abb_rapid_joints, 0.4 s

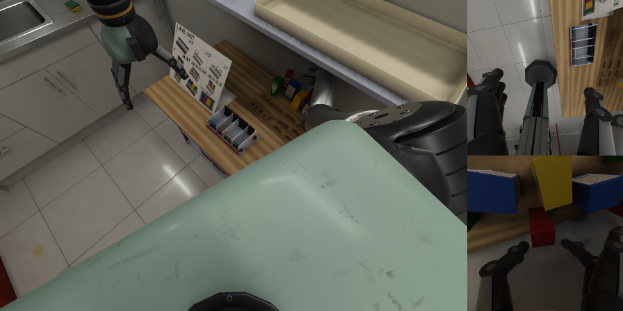R joints 29 27 47 54 21 -74 -76, 470 -769 136, 17 -24 -96, 99 5 16, 53, tips 0 -36 145, 23 101 131, 0 34 147, -23 102 129. L joints 130 3 -110 93 -71 39 -91, 484 -39 503, 0 0 -100, 0 -100 0, 126, tips 0 76 145, 23 -74 147, 0 -74 147, -23 -74 147. Torso joints 917. Base. Head -31 66. Camera 106 -34 820, 35 -21 -91, -52 -86 0
T_ROB_R: MoveAbsJ [29.0,26.8,47.5,54.1,21.3,-74.1,-76.3], vmax, fine, tool0;
T_ROB_R: g_MoveTo 52.6;
T_ROB_R: Set_thumb [0.0,-36.1,145.1];
T_ROB_R: Set_index [23.0,100.5,131.1];
T_ROB_R: Set_middle [0.0,34.2,146.9];
T_ROB_R: Set_ring [-23.0,102.5,128.9];
T_ROB_L: MoveAbsJ [130.3,3.3,-109.9,92.6,-70.7,39.4,-91.0], vmax, fine, tool0;
T_ROB_L: g_MoveTo 126.1;
T_ROB_L: Set_thumb [0.0,75.7,144.9];
T_ROB_L: Set_index [23.0,-74.0,146.6];
T_ROB_L: Set_middle [0.0,-74.0,146.6];
T_ROB_L: Set_ring [-23.0,-74.0,146.6];
Set_torso [916.8];
Set_base [0.0,0.0,0.0];
Set_head [-31.1,66.0];

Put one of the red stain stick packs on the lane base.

T_ROB_R: MoveAbsJ [29.5,26.5,48.6,50.3,20.3,-70.0,-75.0], vmax, fine, tool0;
T_ROB_R: g_MoveTo 41.9;
T_ROB_R: Set_thumb [0.0,-31.1,145.1];
T_ROB_R: Set_index [23.0,103.4,128.2];
T_ROB_R: Set_middle [0.0,29.1,146.9];
T_ROB_R: Set_ring [-23.0,102.0,129.3];
Set_base [0.1,0.2,0.0];
